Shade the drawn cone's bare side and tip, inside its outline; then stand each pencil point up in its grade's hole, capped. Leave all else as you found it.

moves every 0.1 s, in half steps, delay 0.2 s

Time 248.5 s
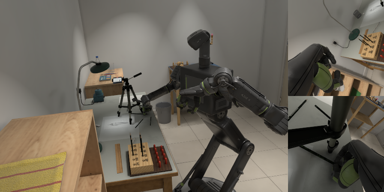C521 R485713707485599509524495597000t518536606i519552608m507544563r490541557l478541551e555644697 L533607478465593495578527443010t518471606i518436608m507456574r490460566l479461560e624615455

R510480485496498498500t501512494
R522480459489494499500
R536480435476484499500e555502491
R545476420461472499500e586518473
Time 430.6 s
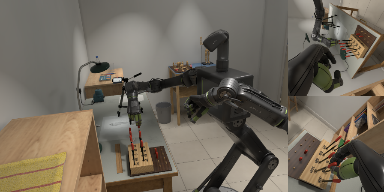C521 R479656554500600499512499401004t515536624i524555626m506554625r490543556l478542551e509629641 L536611466433574497504499400010t518471606i518436608m507456574r490460566l479461560e628608424

R501510503
R502510501
R502510501
R502508501
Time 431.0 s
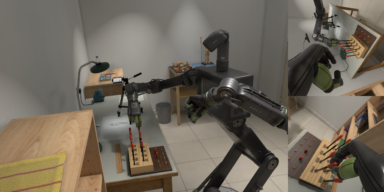C521 R479659554500600499512499401004t515536624i524555626m506554625r490543556l478542551e510630642 L536611466433574497504499400010t518471606i518436608m507456574r490460566l479461560e628608424

R501508503
R501510503
R501510503
R502510501
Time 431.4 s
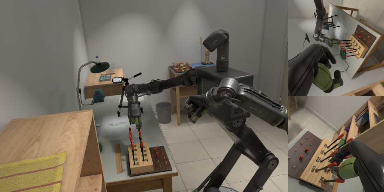C521 R479661554500600499512499401004t515536624i524555626m506554625r490543556l478542551e510631642 L536611466433574497504499400010t518471606i518436608m507456574r490460566l479461560e628608424

R502506501
R502504501
R501502503
R501502503
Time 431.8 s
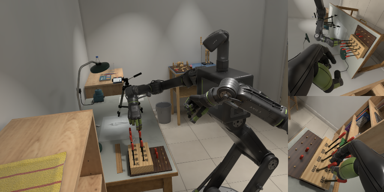C521 R479663554500600499512499401004t515536624i524555626m506554625r490543556l478542551e511631642 L536611466433574497504499400010t518471606i518436608m507456574r490460566l479461560e628608424

R501502503
R502504501
R502498501t501511497i499493498
hold
hold
